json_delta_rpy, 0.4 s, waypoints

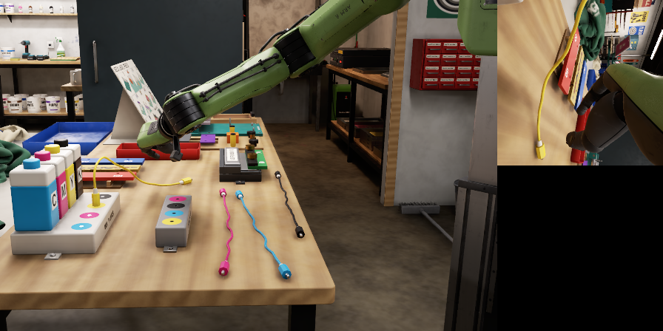R 234 -715 92, -65 -42 -64, 49 -87 6, 17, tips 15 25 125, 15 69 126, 7 44 74, -10 40 66. Base. Camera 961 337 388, -67 -70 -24, -72 69 1

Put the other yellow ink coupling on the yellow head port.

{"arm": {"position": {"x": 0.9, "y": -0.2, "z": -14.2}, "rotation": {"roll": -0.4, "pitch": 0.2, "yaw": -0.1}, "thumb": {"thumb_x": 0.2, "thumb_y": 0.1, "thumb_z": 0.0}, "index": {"index_x": -0.5, "index_y": 0.1, "index_z": 0.1}, "middle": {"middle_x": 0.0, "middle_y": 0.0, "middle_z": 0.1}, "ring": {"ring_x": 0.0, "ring_y": 0.0, "ring_z": 0.1}}, "base": {"forward": 0.1, "left": 0.0, "turn_left": 0.0}}
